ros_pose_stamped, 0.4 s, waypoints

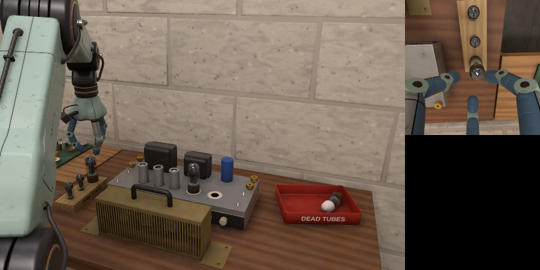R 502 296 1014, 1 3 -100, 51 86 3, 42, tips 0 -29 146, 26 14 147, -25 15 146. Base. Camera -232 -325 1408, 87 34 -37, 37 -93 0
pose: {position: {x: 0.5023, y: 0.2963, z: 1.0145}, orientation: {x: 0.264, y: 0.964, z: 0.016, w: 0.001}}
gripper: {position: 0.0420}
thumb: {thumb_x: 0.0000, thumb_y: -0.0289, thumb_z: 0.1463}
index: {index_x: 0.0256, index_y: 0.0143, index_z: 0.1466}
middle: {middle_x: -0.0246, middle_y: 0.0148, middle_z: 0.1460}
base: {forward: 0.0000, left: 0.0000, turn_left: 0.000}

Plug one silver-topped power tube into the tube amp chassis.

pose: {position: {x: 0.4994, y: 0.3037, z: 1.0045}, orientation: {x: 0.253, y: 0.968, z: 0.004, w: -0.001}}
gripper: {position: 0.0425}
index: {index_x: 0.0259, index_y: 0.0143, index_z: 0.1461}
middle: {middle_x: -0.0247, middle_y: 0.0149, middle_z: 0.1460}
base: {forward: -0.0002, left: 0.0002, turn_left: 0.000}
